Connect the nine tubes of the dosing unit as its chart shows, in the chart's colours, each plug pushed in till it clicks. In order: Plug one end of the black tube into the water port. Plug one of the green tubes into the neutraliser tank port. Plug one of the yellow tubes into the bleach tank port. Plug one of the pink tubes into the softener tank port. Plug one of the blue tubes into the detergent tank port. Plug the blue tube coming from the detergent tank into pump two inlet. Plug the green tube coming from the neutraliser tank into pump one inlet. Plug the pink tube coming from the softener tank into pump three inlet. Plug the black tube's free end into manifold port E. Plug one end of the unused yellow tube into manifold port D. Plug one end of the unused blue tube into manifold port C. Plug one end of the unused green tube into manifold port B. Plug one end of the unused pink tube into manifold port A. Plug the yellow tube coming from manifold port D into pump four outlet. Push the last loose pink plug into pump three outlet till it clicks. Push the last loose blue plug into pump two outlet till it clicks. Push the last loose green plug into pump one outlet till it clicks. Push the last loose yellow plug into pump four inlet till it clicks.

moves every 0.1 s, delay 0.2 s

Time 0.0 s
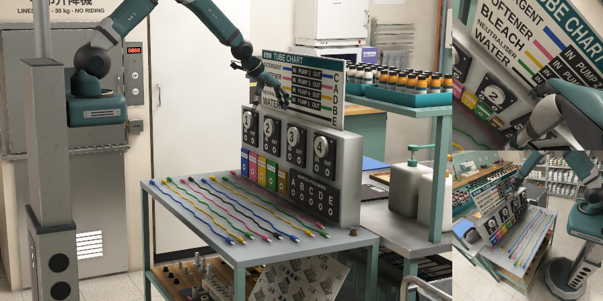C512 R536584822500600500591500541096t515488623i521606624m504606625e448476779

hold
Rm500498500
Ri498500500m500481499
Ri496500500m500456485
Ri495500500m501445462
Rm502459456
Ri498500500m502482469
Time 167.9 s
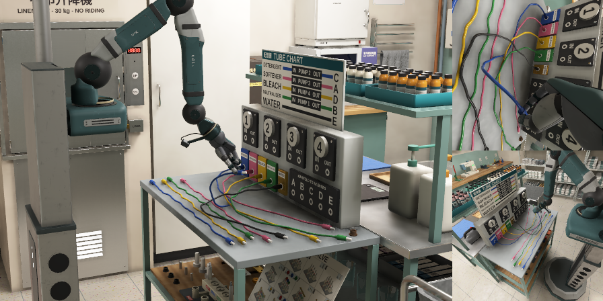C512 R505626773548573452540530587002t514536623i516560625m506545562e459489770

R482486569489469505500
R487488567490471504500
R494491563491475503500
R504495557494480502500
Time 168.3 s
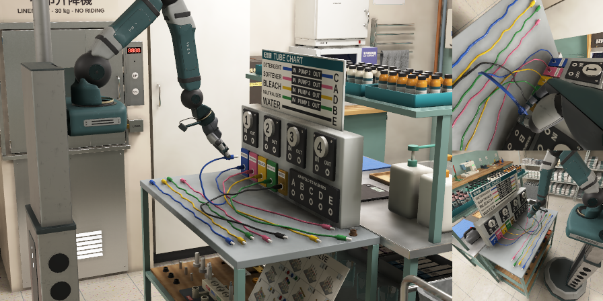C512 R498620803563570466495547588002t514536623i516560625m506545562e448483783

R511499551496485501500
R518503545498490500500
R523505541498493500500
R525505540499494500500
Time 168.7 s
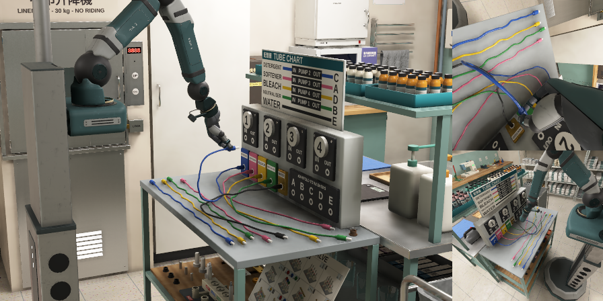C512 R503619821568569474479552583002t514536623i516560625m506545562e446486791

R526505539499494499500
R525506537499495499500
R525506533499496499500
R522506525499497499500
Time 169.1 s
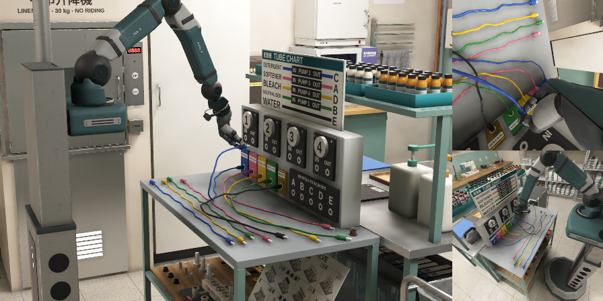C512 R515622839570568479472554579002t514536623i516560625m506545562e450495798

R519506518
R516506513
R514505509
R509503505
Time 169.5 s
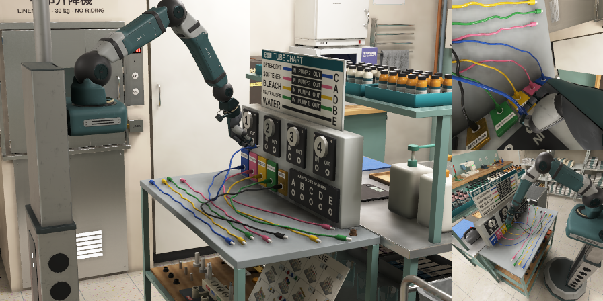C512 R522624846571568480470555578002t514536623i516560625m506545562e453502802

Rt505522492i504477490
Rt504514495i502484494
Rt503510497i502488496
Ri502489496
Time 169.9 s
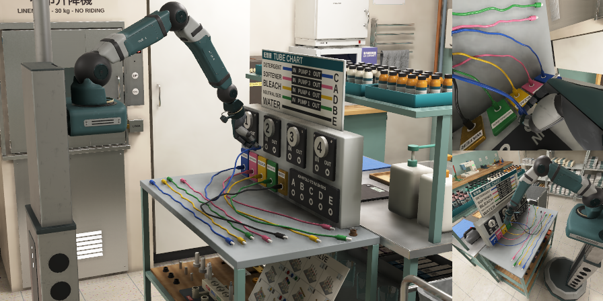C512 R524625847571567480470555578003t515535624i516560625m506545562e454504802

hold
R503499501499501502500
R505498502498502504500
R505499502498502504500
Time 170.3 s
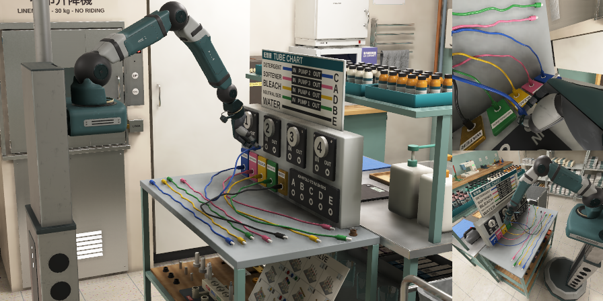C512 R525625847570568479470555578003t515534624i516560625m506545562e454504802

R504500502
R504500502
R504500501
R504499501
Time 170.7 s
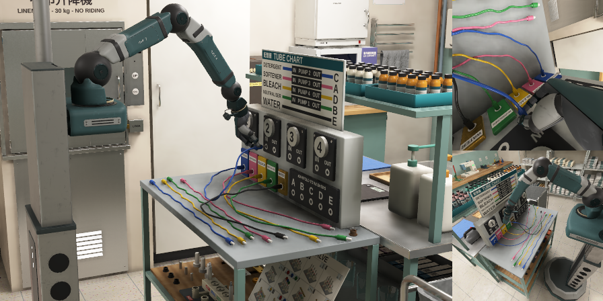C512 R527625848567570477469555577003t515534624i516560625m506545562e455506803

R504500501
R502500501
hold
R501499501500500500500
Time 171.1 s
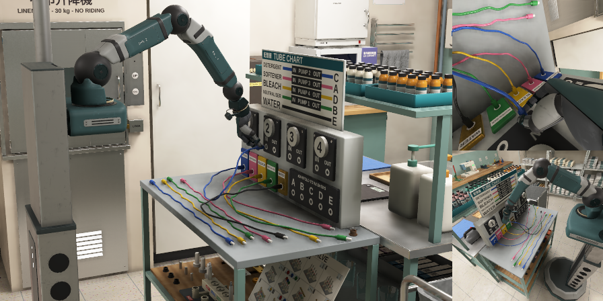C512 R528625848567570476470555577003t515534624i516559625m506545562e456507803

hold
Rt502513496i502488496
Rt502518494i503483494m500500501
R502500500t502522491i503479491
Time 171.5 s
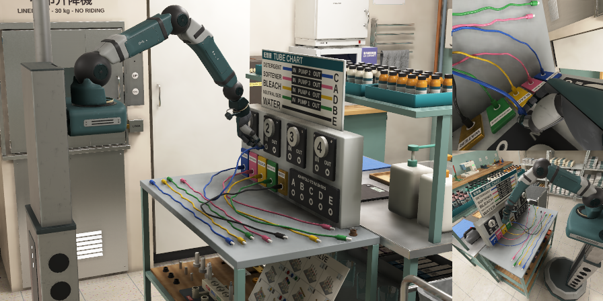C512 R528625849567570476469555577003t515534624i516559625m506545562e455507803

R503500500t503525489i504475489
Rt503528488i505473487
Rt503529487i506471486
R503500501
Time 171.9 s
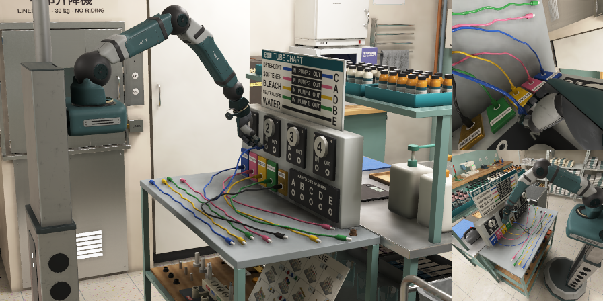C512 R528625849567570476469556577002t515535624i516559625m506545563e456507803

R503500501
R504500501
R506500501
R507500502
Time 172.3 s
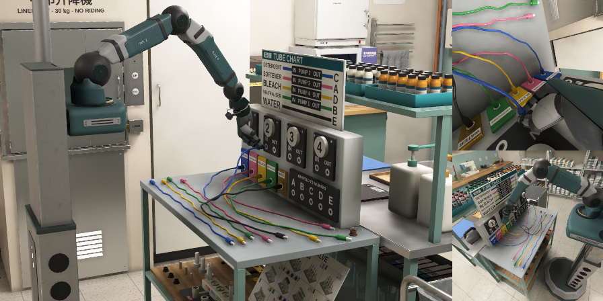C512 R528625849567570476469556577002t515535624i516559625m506545563e456508803

R508500502500501500500
hold
hold
R504500501
